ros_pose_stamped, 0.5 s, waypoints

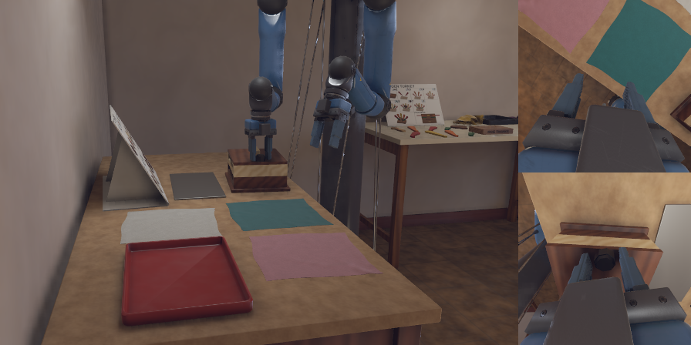R 367 -37 118, 0 1 -100, 88 -48 0, 44. L 439 250 209, 44 4 -90, -22 -96 -15, 64. Base. Camera 1623 965 460, -76 -61 -24, -63 78 1
right_pose: {position: {x: 0.3666, y: -0.0366, z: 0.1184}, orientation: {x: -0.859, y: -0.512, z: -0.003, w: 0.003}}
right_gripper: {position: 0.0443}
left_pose: {position: {x: 0.4386, y: 0.2503, z: 0.2091}, orientation: {x: -0.966, y: 0.124, z: -0.219, w: 0.050}}
left_gripper: {position: 0.0643}
base: {forward: 0.0000, left: 0.0000, turn_left: 0.000}

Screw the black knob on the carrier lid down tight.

right_pose: {position: {x: 0.3666, y: -0.0370, z: 0.1182}, orientation: {x: -0.859, y: -0.511, z: -0.003, w: 0.004}}
right_gripper: {position: 0.0343}
left_pose: {position: {x: 0.4388, y: 0.2503, z: 0.2090}, orientation: {x: -0.966, y: 0.124, z: -0.219, w: 0.050}}
